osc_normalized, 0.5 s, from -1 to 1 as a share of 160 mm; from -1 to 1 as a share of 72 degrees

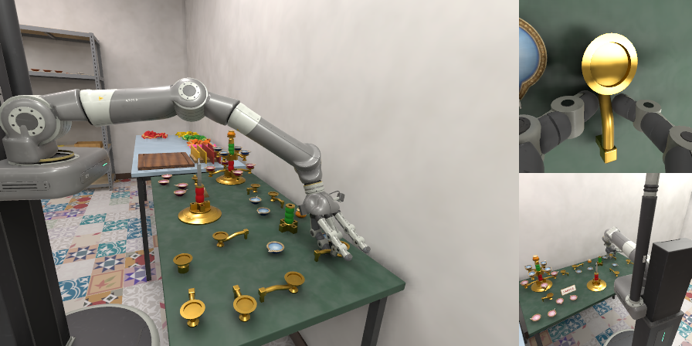R 850 -153 31, 22 -37 -90, 15 -90 40, 12, tips 0 -19 175, 30 121 160, 0 16 178, -30 121 160. Base. Camera 493 -761 455, 20 94 -28, 98 -19 5

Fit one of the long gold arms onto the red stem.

[0.000, 0.000, 0.000, 0.000, 0.000, 0.000, 1.00, 0.000, 0.133, -0.060, 0.000, -0.045, 0.040, 0.000, -0.205, -0.116, 0.000, -0.045, 0.040, 0.000, 0.000, 0.000]
